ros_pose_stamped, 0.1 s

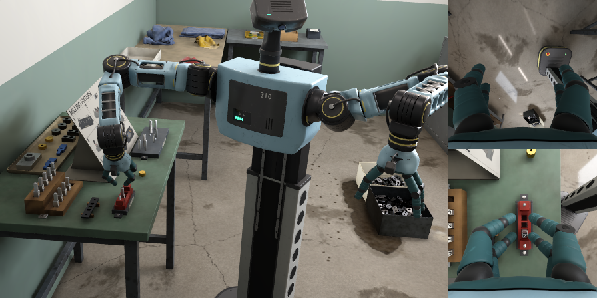R 329 -356 102, -43 -25 -87, -50 87 0, 19, tips 19 -18 131, 19 18 131, -19 18 131, -19 -18 131. L 329 473 318, 0 0 -100, 0 -100 0, 112, tips 19 66 131, 19 -66 131, -19 -66 131, -19 66 131. Base. Camera 1369 649 867, -78 -47 -41, -53 84 5
right_pose: {position: {x: 0.3292, y: -0.3562, z: 0.1015}, orientation: {x: 0.248, y: -0.935, z: 0.066, w: 0.246}}
right_gripper: {position: 0.0189}
right_thumb: {thumb_x: 0.0186, thumb_y: -0.0175, thumb_z: 0.1313}
right_index: {index_x: 0.0186, index_y: 0.0175, index_z: 0.1310}
right_middle: {middle_x: -0.0186, middle_y: 0.0180, middle_z: 0.1307}
right_ring: {ring_x: -0.0186, ring_y: -0.0181, ring_z: 0.1315}
left_pose: {position: {x: 0.3289, y: 0.4726, z: 0.3179}, orientation: {x: 1.000, y: 0.000, z: -0.001, w: 0.000}}
left_gripper: {position: 0.1117}
left_thumb: {thumb_x: 0.0186, thumb_y: 0.0661, thumb_z: 0.1310}
left_index: {index_x: 0.0186, index_y: -0.0662, index_z: 0.1310}
left_middle: {middle_x: -0.0186, middle_y: -0.0662, middle_z: 0.1310}
left_ring: {ring_x: -0.0186, ring_y: 0.0661, ring_z: 0.1310}
base: {forward: 0.0000, left: 0.0000, turn_left: 0.000}

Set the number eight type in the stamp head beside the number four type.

right_pose: {position: {x: 0.3410, y: -0.3943, z: 0.1244}, orientation: {x: 0.247, y: -0.935, z: 0.066, w: 0.247}}
right_gripper: {position: 0.0194}
right_thumb: {thumb_x: 0.0186, thumb_y: -0.0186, thumb_z: 0.1311}
right_index: {index_x: 0.0186, index_y: 0.0172, index_z: 0.1314}
right_middle: {middle_x: -0.0186, middle_y: 0.0181, middle_z: 0.1306}
right_ring: {ring_x: -0.0186, ring_y: -0.0182, ring_z: 0.1314}
left_pose: {position: {x: 0.3288, y: 0.4725, z: 0.3180}, orientation: {x: 1.000, y: 0.000, z: -0.001, w: 0.000}}
base: {forward: -0.0001, left: 0.0000, turn_left: 0.000}
